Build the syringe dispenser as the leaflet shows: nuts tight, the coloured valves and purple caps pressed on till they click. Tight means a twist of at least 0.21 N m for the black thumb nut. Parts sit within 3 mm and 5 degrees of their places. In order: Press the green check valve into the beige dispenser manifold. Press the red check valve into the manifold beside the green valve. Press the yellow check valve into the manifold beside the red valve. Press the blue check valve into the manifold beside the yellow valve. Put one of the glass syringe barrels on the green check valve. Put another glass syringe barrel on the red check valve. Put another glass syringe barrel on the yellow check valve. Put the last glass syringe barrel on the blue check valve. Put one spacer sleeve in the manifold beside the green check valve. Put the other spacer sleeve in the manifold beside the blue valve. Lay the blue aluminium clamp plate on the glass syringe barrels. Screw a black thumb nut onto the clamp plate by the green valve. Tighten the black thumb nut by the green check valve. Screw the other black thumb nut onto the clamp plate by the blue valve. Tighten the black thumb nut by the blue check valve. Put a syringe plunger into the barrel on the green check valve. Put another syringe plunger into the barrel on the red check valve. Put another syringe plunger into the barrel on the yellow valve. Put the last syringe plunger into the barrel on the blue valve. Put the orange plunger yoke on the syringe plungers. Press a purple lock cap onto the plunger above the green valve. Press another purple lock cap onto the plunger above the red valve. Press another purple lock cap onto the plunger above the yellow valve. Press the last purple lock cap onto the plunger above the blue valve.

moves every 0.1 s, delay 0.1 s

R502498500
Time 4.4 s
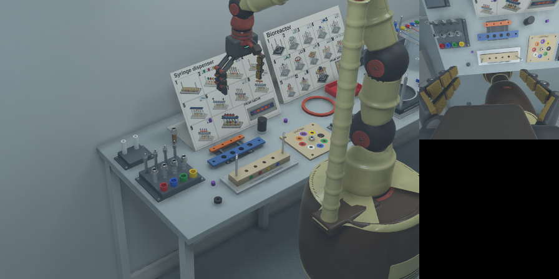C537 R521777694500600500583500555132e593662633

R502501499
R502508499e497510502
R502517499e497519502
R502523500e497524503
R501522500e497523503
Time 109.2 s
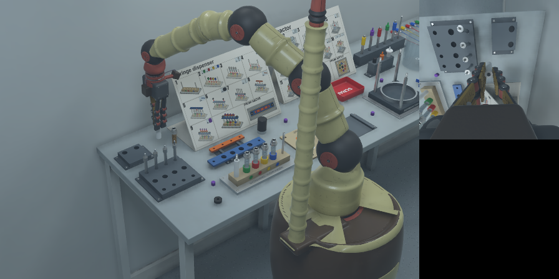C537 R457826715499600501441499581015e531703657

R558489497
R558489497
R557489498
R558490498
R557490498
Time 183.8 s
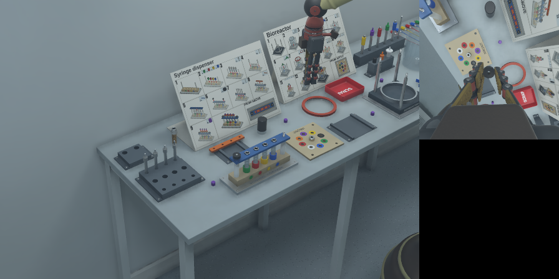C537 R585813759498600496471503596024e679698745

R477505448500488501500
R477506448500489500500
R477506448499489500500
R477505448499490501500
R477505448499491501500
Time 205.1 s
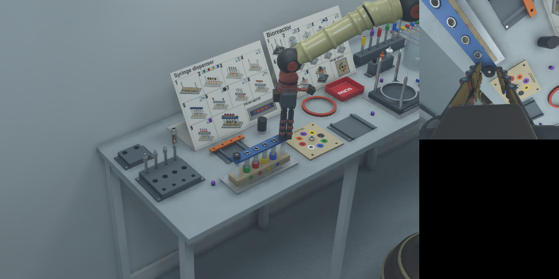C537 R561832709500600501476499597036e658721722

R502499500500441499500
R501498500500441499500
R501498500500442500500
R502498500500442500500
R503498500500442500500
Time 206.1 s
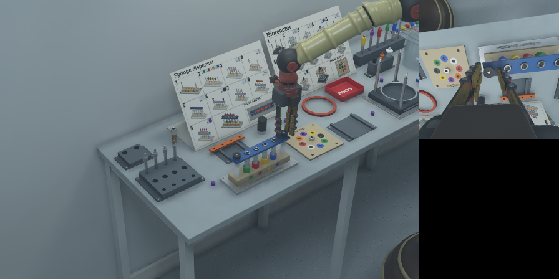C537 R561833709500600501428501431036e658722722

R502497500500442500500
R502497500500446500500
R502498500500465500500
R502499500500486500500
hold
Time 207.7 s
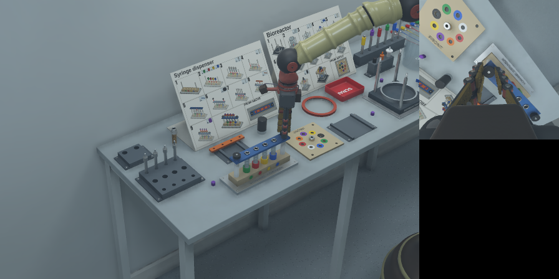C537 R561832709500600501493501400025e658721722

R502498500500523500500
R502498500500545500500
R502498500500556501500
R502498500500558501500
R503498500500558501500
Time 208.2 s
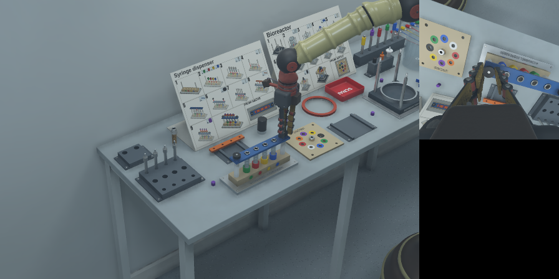C537 R561833709500600501428500431025e658721722

R503498500500558501500
R503498500500558501500
R503497499500559501500
R503497499500559501500
R503497499501558501500
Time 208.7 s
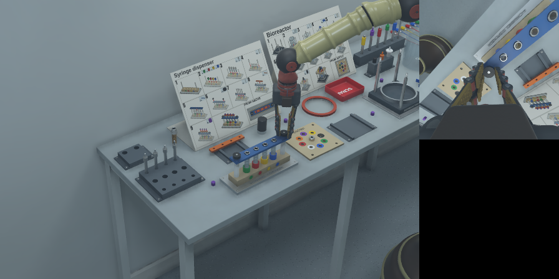C537 R561833709500600500404500528025e658721722

R503497499501558501500
R503497499501558501500
R503497499501559501500
R503497499501559501500
R503497499501558501500
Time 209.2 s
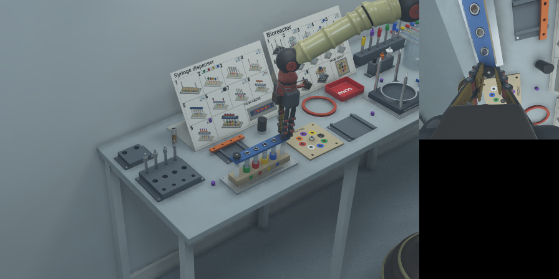C537 R561833709500600500475500597025e658721722

R503497499501558501500
R502497499501558501500
R502497499501558500500
R502497499501559500500
R502497499501559500500
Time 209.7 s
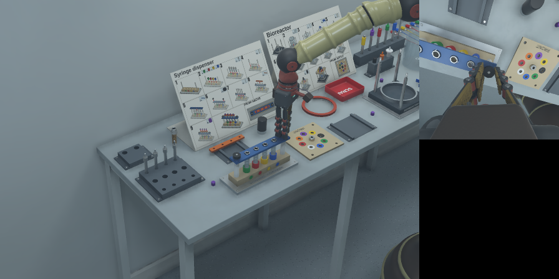C537 R561833709500600500571500570025e658721722

R502497499501558500500
R502497499501558500500
R502497499501558500500
R502497499501558500500
R502497499501559500500
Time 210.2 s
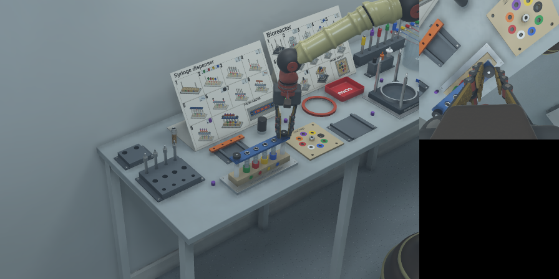C537 R561833709500600500599500484025e658721722

R502497499501559501500
R502497499501558501500
R502497499501554501500
R502496500501535501500
R502496500501514500500
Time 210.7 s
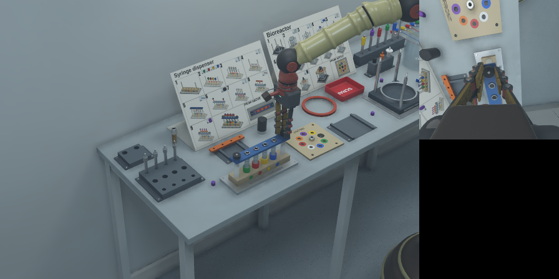C537 R561833709500600500538500408025e658721722

hold
hold
R502496500500500500511
hold
hold
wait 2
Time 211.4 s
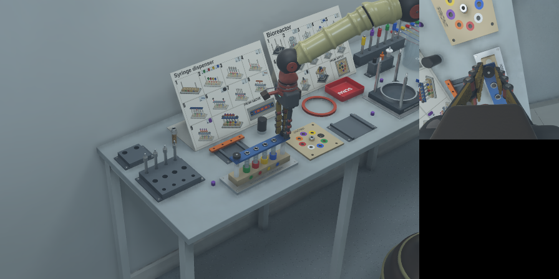C537 R561833709500600500536500407032e658721722

hold
R502500500500496500500
R501500500500477500500
R502499500500456500500
R502498499500444500500
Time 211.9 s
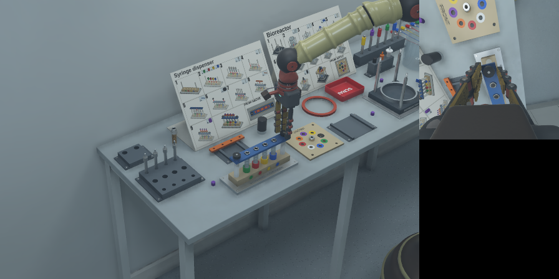C537 R561833709500600500555500416036e658721722

R502497499500442500500
R502498500500442500500
R502498500500442500500
R502498500500442499500
R501498500500441499500
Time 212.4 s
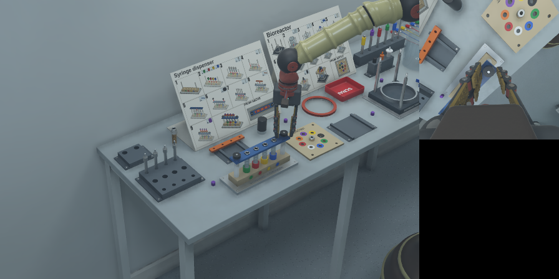C537 R561832709500600500600500504036e658721722

R501498500500441500500
R502498500500442500500
R502497500500442500500
R502498500500442499500
R502498500500442499500
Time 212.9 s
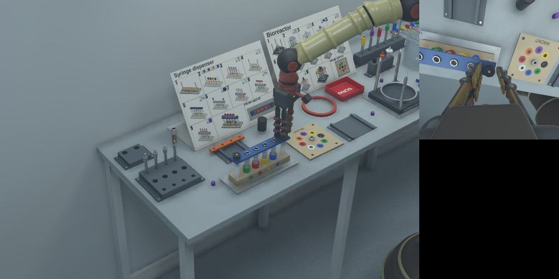C537 R561832709500600501546500589036e658721722

R501499500500442499500
R502498500500442500500
R502498500500442500500
R502497500500441500500
R502498500500441499500
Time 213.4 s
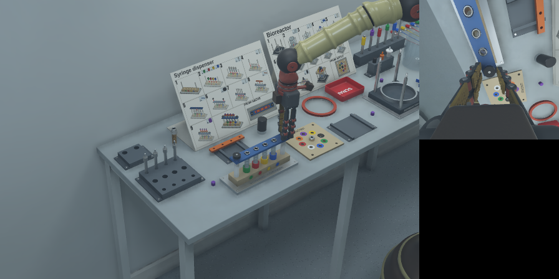C537 R561832709500600501447499585036e658721722

R501498500500442499500
R501499500500442500500
R502498500500442500500
R503498500500442500500
R502497499500442500500
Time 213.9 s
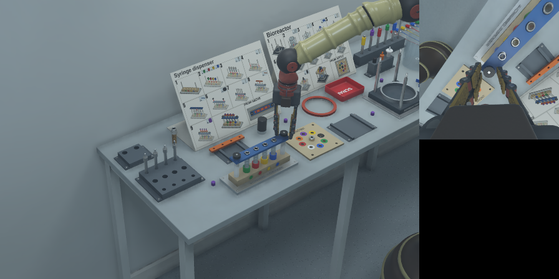C537 R561832709500600501400500497036e658721722

R501498499500442499500
R501498499500442499500
R502499500500441499500
R502498500499441500500
R502497500499446500500
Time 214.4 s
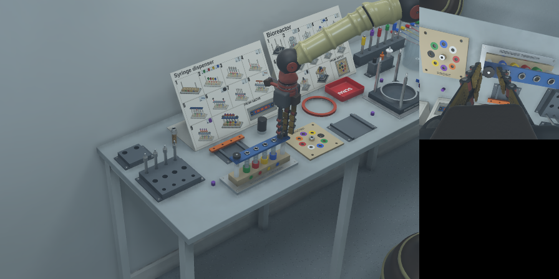C537 R561833709500600501453501412036e658721722

R502497500500465500500
R502498500
R502499500500498500500
R502499500500500500464
hold
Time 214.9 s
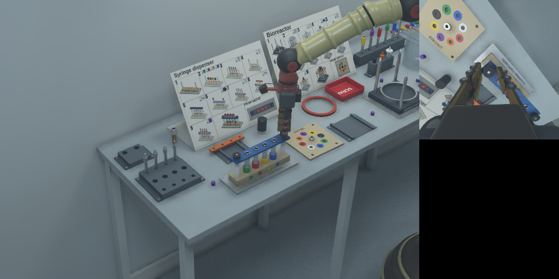C537 R561832709500600501493501400036e658721722

hold
hold
hold
hold
hold
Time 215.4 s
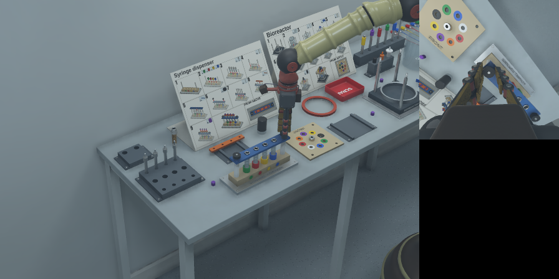C537 R561833709500600501493501400027e658721722

hold
hold
hold
R501497499500504500500
R501497500500523501500
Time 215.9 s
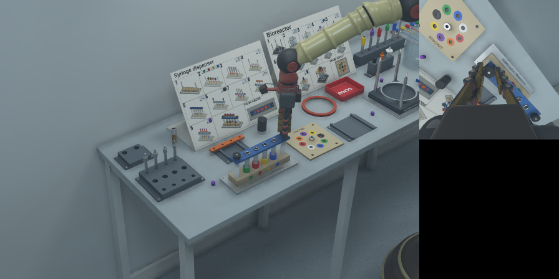C537 R561833709500600501491501400026e658721722

R501497499500544501500
R501497500500556501500
R501497500500558501500
R502497500500559501500
R502497500500559501500
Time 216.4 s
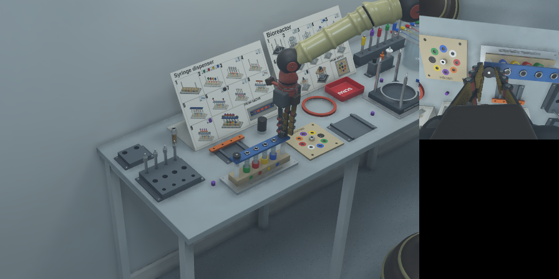C537 R561833709500600500415500447025e658721722

R502497500500558501500
R502497500500558501500
R502497500501558501500
R502497500501559501500
R503497500500559501500
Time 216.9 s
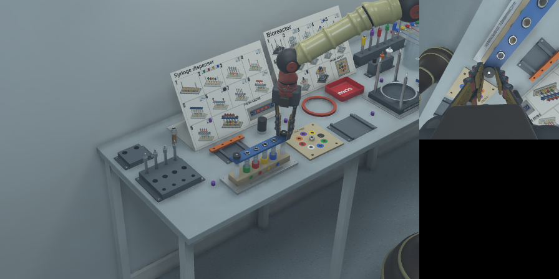C537 R561833709500600501412500547025e658721722

R503497500500558501500
R503497500500558501500
R503497500501558501500
R503497500501559501500
R503497499501559501500
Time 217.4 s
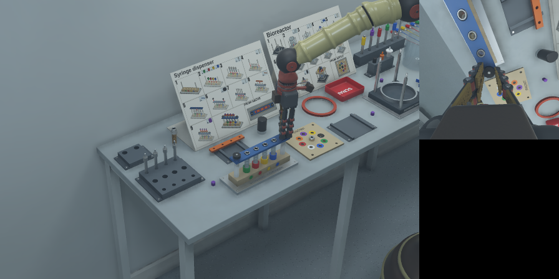C537 R561833709500600500496500600025e658721722

R503497499501558500500
R503497499500558500500
R503497499500558501500
R503497499501558501500
R503497499500558500500
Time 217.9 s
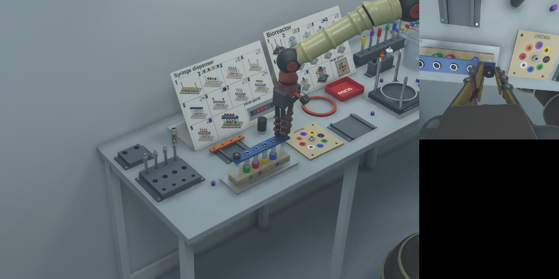C537 R561833709499600500578500563025e658721722

R503497499500559500500
R502497499500559500500
R502497499500558501500
R502497499500558501500
R502497499500558501500
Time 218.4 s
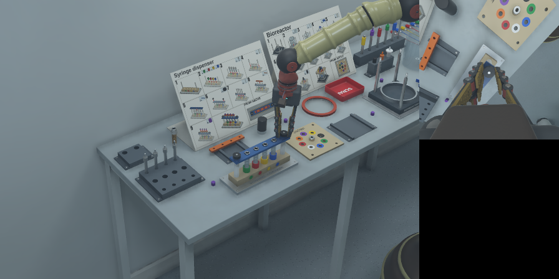C537 R561833709500600500589500455025e658721722

R502497499500559501500
R502497499501555501500
R502496499501535501500
R502496499501514501500
hold
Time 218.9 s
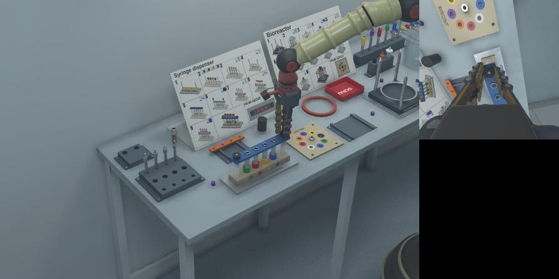C537 R561833709500600500536500407025e658721722

hold
R502496499500499501511
hold
hold
hold
R502497500501500500500
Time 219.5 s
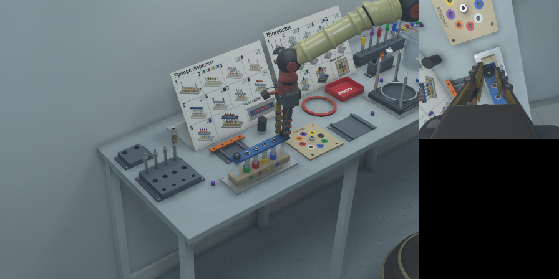C537 R561832709500600500536500407031e658721722

hold
R501500500500496500500
R501499500500477500500
R502498500500457500500
R502497500500446500500
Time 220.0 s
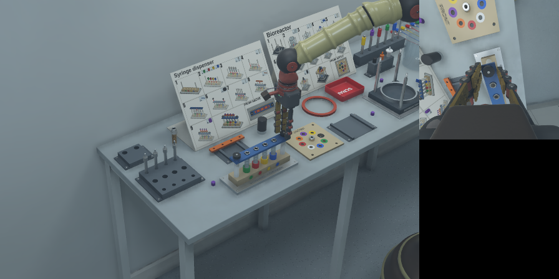C537 R561832709500600501554501416036e658721722

R502498500500444500500
R502498500500444500500
R502498500500444499500
R502498500500444499500
R501498500500444499500
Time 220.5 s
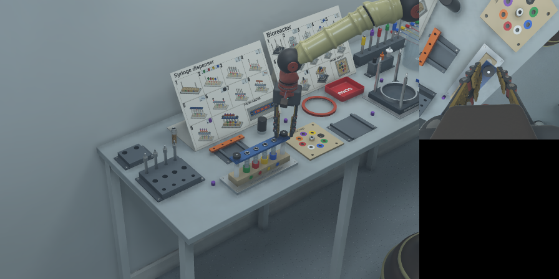C537 R561832709500600501600500500036e658721722

R502498500500444500500
R502498500500444500500
R502498500500444499500
R501498500500444499500
R501498500500444500500
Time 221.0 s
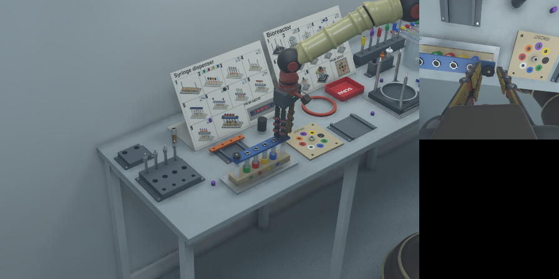C537 R561832709500600501554499584036e658721722

R502498500500444500500
R502498500500444499500
R502498499500448499500
R502498499500467500500
R502498500500487500500
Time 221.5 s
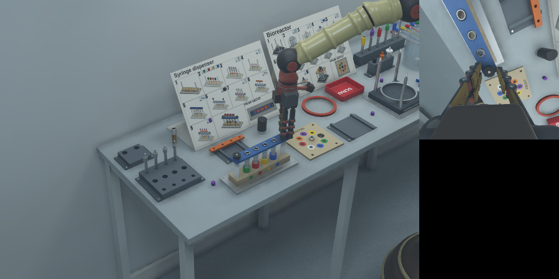C537 R561832709500600501462499593036e658721722

hold
R501498500500500500464
hold
hold
hold
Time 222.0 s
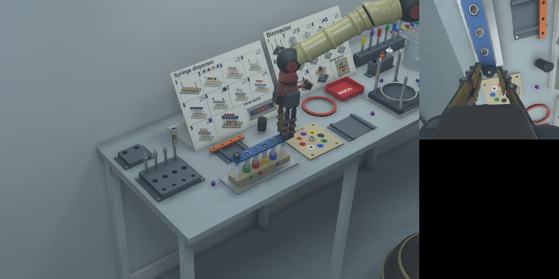C537 R561832709500600501458499591036e658721722

hold
hold
hold
hold
hold
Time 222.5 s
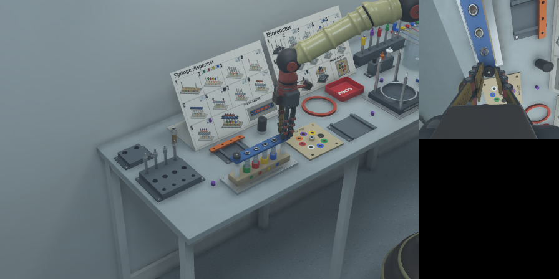C537 R561832709500600501458499591026e658721722

hold
R503498499500504500500
R503498499500522500500
R503498499500542501500
R503498499500553501500
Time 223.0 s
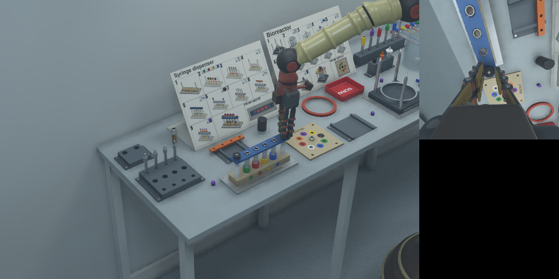C537 R561832709500600501477499597025e658721722

R503498499500556501500
R503498499500557500500
R502498499500557500500
R502498499500556501500
R502498499500556501500
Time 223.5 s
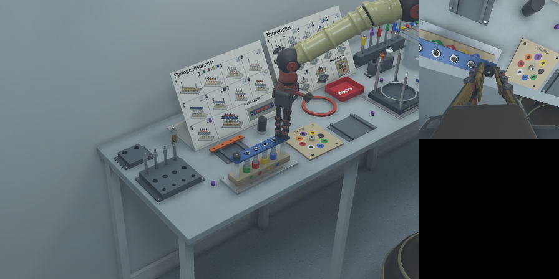C537 R561832709500600501569500573025e658721722

R502498499500557501500
R502498499500557501500
R502498499500556501500
R502498499500557501500
R502498499500557501500
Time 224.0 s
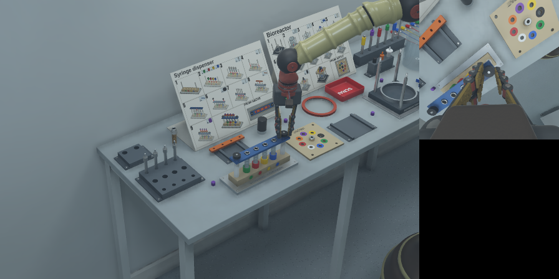C537 R561833709500600501598500483025e658721722

R502497500500553501500
R503497501500535500500
R503497501500516500500
hold
hold
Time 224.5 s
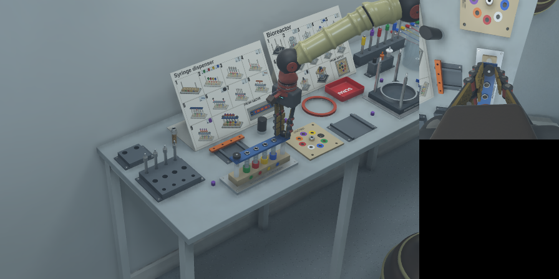C537 R561833708500600501572501431025e658721722

R504497500500502500513
hold
hold
hold
R503498501
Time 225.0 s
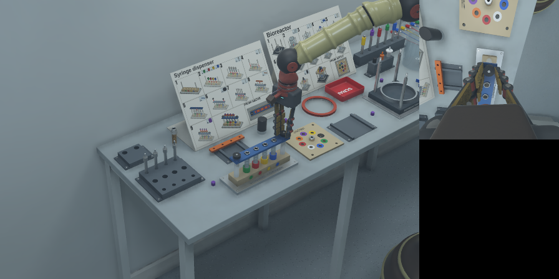C537 R561832708500600501571501430031e658721722

hold
R500499500
hold
hold
hold
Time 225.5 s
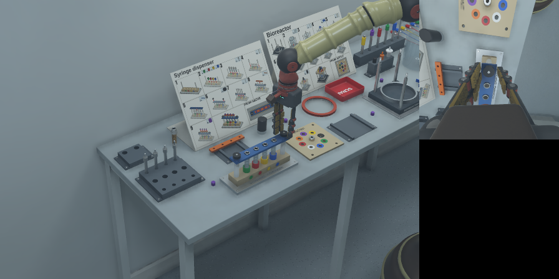C537 R561833709500600501571501429038e658721722

R502487500
R502478500
R501472500
R502477500
R501485500
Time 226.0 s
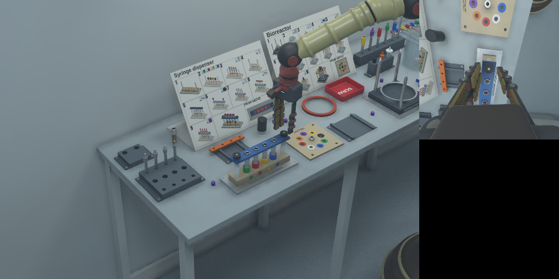C537 R561825709499600501571501429038e660717722

hold
hold
hold
hold
hold
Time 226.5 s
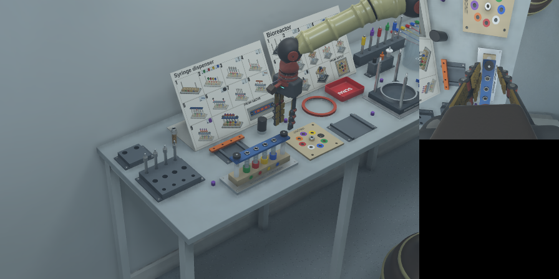C537 R561823709500600501571501429038e660717722

B500503500
B499507500
B499512500
B499516500
B498520500
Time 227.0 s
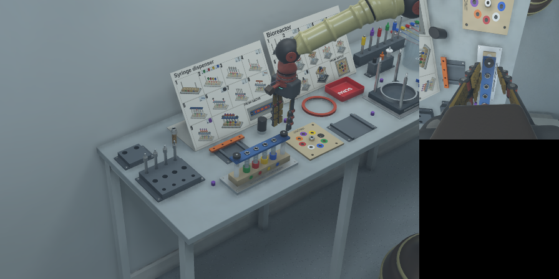C537 R558823706500600501571501429038e656718719

B498523500
B498527500
B497531500
B497534500
B497537500
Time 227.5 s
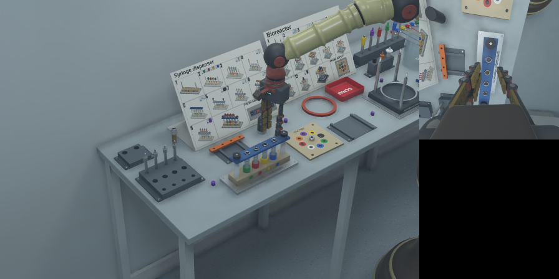C537 R547823697500600501571501429038e645718710

B497540500
B496542500
B496544500
B496547500
B496549501
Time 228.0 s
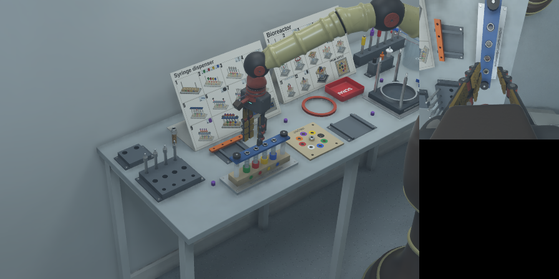C537 R529823683500600501571501429038e628717696

B496550501
B495551500
B495552500
B495552500
B496552500
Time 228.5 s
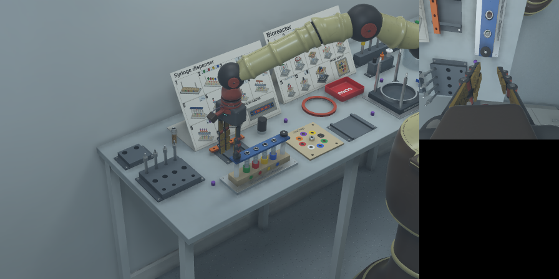C537 R509823666500600501571501429038e608717679

B496553500
B496552500
B495551500
B495550500
B496549500
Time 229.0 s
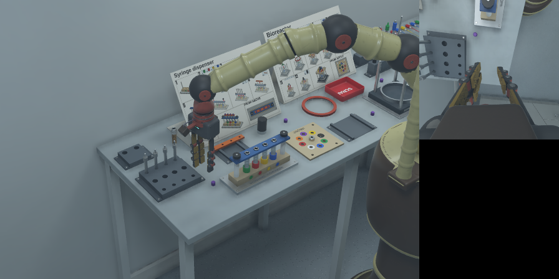C537 R488823649500600501571501429038e587717663

B496547501
B496545501
B496542500
B497540500
B497537500
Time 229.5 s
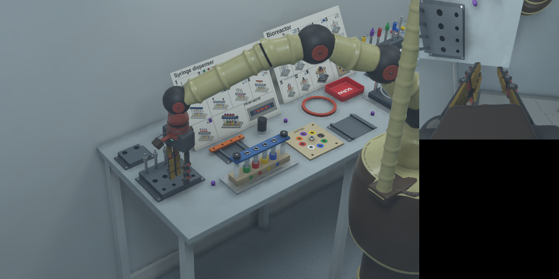C537 R471823634500600501571501430038e570717648

B497534500
R502498500 B497531500
B498527500
B498523500
B499520500
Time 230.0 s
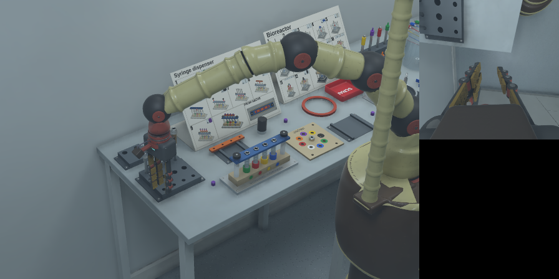C537 R459823624500600501571501430038e558717638

B499516500
B499512500
B499508500
hold
hold
